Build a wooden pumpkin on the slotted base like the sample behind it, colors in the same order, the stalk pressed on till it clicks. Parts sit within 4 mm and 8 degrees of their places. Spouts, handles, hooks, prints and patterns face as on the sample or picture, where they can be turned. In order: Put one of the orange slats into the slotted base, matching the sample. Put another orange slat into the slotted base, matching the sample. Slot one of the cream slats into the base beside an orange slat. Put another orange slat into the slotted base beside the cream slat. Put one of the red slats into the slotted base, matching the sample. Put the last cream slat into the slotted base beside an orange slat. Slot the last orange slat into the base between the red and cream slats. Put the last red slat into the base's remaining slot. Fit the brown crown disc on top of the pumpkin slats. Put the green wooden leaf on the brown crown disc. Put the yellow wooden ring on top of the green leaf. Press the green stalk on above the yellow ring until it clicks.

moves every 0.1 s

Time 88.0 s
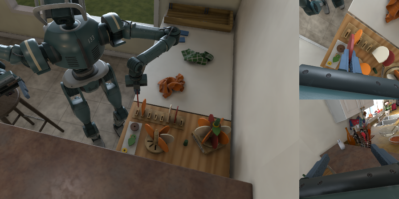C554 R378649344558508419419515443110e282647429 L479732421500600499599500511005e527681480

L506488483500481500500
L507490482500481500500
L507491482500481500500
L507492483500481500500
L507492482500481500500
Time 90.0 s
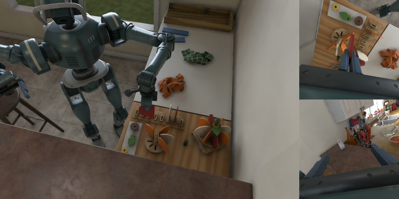C554 R378649344558508419419515443110e282647429 L493714384500600500504500600005e517672455

L507493482500481500500
L507493482499481499500
L507493482499481499500
L507493482500480500500
L507494481500480500500
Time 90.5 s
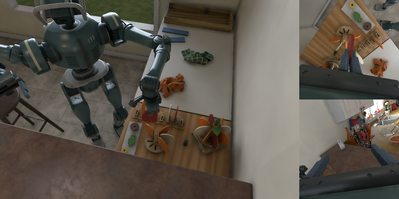C554 R378649344558508419419515443110e282647429 L497711374500600500468500595005e511670447

L507496481500481500500
L507499481500481500500
L507501481499481500500
L507505482499481499500
L507509483500481499500
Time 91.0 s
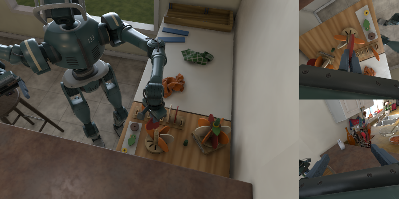C554 R378649344558508419419515443110e282647429 L501711364500600499437500578005e503669439

L505513486500481500500
L504516489500481500500
L504519492499481500500
L503520494499481500500
L501521497500481500500
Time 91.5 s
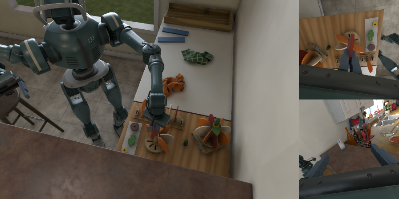C554 R378649344558508419419515443110e282647429 L503719358500600499414500551005e499673434

L500522498500481500500
L500526499500481500500
L500531500500481500500
L500539500500482500500
L500545500500484500500
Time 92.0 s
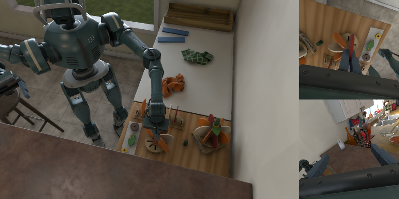C554 R378649344558508419419515443110e282647429 L503735358500600499402500519005e499680434

L500547500500490500500
L500543500
L500531500
L500519500
L500508500
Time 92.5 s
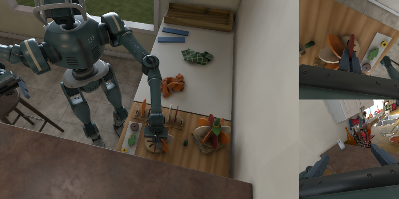C554 R378649344558508419419515443110e282647429 L503754358500600499401500510005e497690433

hold
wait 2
L500500500
L500503500
L500507499
L500511499
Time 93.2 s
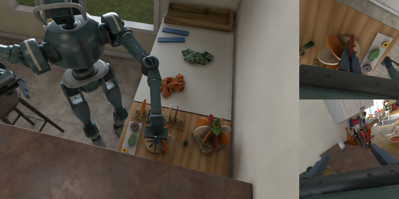C554 R378649344558508419419515443110e282647429 L503756358500600499401500510005e496691433

L500514499
L500516500
L500516500
L500514500
L500512500
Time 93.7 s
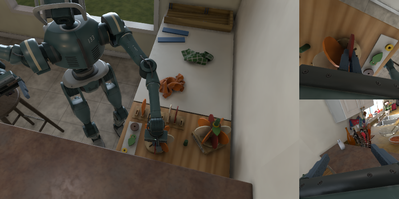C554 R378649344558508419419515443110e282647429 L503764358500600499401500510005e494695432

L500508500
L500504500
hold
hold
L500501500500500500515
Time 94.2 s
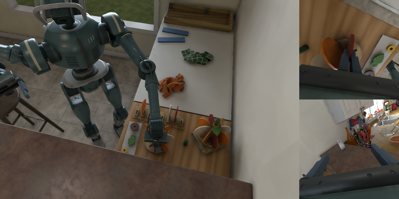C554 R378649344558508419419515443110e282647429 L503765357500600499401500510005e493696431

hold
hold
hold
L500496500
L500490500
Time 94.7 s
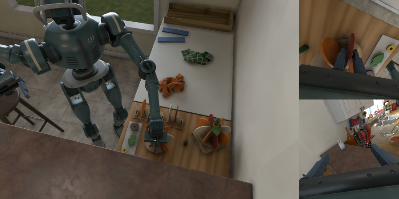C554 R378649344558508419419515443110e282647429 L503765358500600499401500510020e493696431

L500479500
L500467500
L502458505499500500500
L506455516498501500500
L512461529495502501500
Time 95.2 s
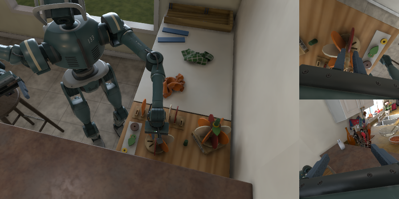C554 R378649344558508419419515443110e282647429 L504746362500600496401501511020e502687437

L517473540493503501500
L519485548492504502500
L519494550492504502500
L519500551492504502500
L519503551492504502500
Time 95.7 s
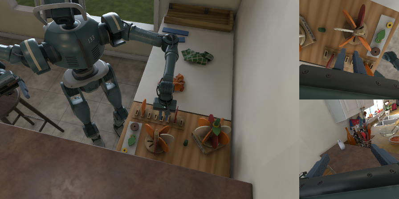C554 R378649344558508419419515443110e282647429 L514740387497598481402500518020e523685469

L520505551492505503500
L520505550492505503500e509498567
L519505550492504502500
L519506550492503502500
L516513544494503502500
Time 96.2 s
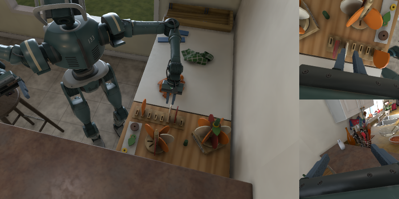C554 R378649344558508419419515443110e282647429 L525743413492594467403500525020e527685504

L513523532496502502500
L507526517
L503521505
L500512498
L499506498
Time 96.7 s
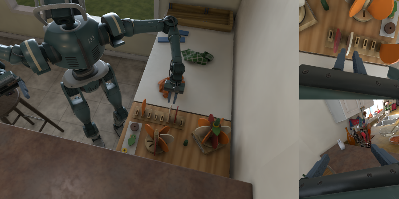C554 R378649344558508419419515443110e282647429 L527753419490593465404499526020e526686512

hold
L500500500
hold
L500503498
L500508496500501499500
L499517494
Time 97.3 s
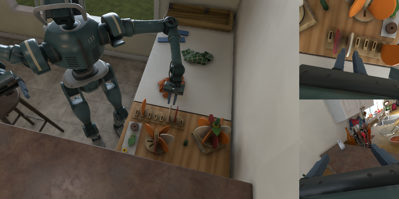C554 R378649344558508419419515443110e282647429 L527755418490593465404500527020e526687511

L497526491
L497528490
L498521492
L499512495499500500480
L499506498
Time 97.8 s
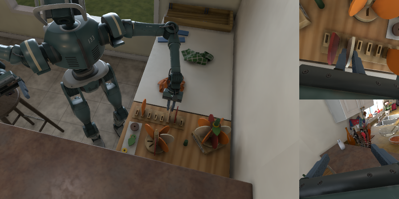C554 R378649344558508419419515443110e282647429 L526766414490593465404500527012e526691505

L500503499
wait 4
L500501500
hold
hold
L500495500
L500488500
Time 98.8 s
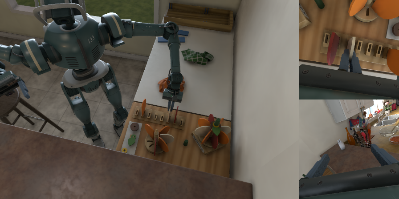C554 R378649344558508419419515443110e282647429 L526766414490593465404500527005e526691505

L500479500
L500473500500498500500
L500465499501494500500
L499460497501488500500
L497463495500484500500e501487500
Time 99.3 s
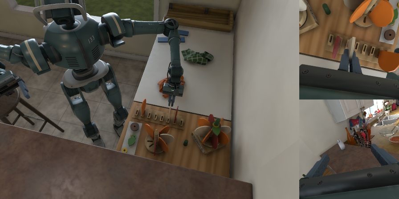C554 R378649344558508419419515443110e282647429 L526750413493593464402500518005e526687508

L495472493500482500500
L494478491500481500500
L492482489500481500500
L491483487500481500500
L489486486500481500500
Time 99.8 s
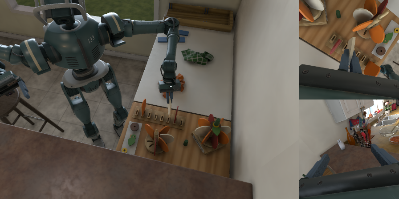C554 R378649344558508419419515443110e282647429 L522738409506593464401500484005e527684503

L488488485500481500500
L487490485500481500500
L486492484500481500500
L486493484500480500500
L486494484500480500500
